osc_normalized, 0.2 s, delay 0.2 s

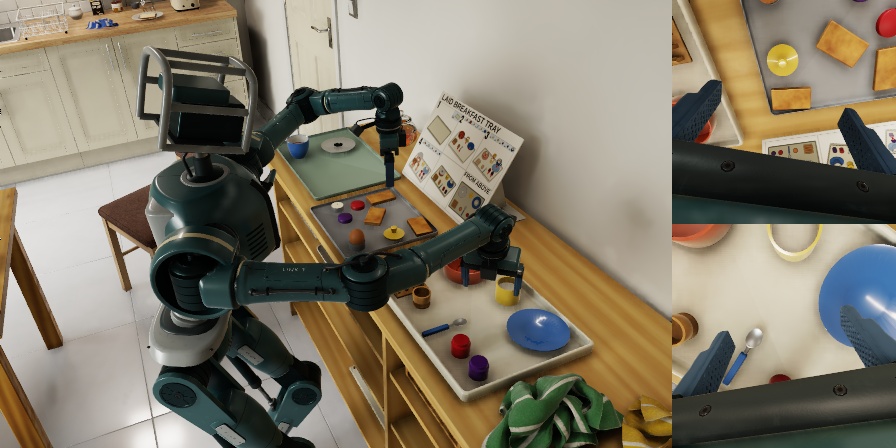R 633 -36 118, 10 25 -96, 94 -34 1, 100. L 420 332 215, 0 0 -100, -1 100 0, 110. Base. Camera 384 -1080 976, -7 83 -55, 100 4 -6

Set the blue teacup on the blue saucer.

[0.000, 0.000, 0.000, 0.000, 0.000, 0.000, -0.81, 0.000, 0.000, 0.000, 0.000, 0.000, 0.000, -1.00, 0.000, 0.019, 0.021]
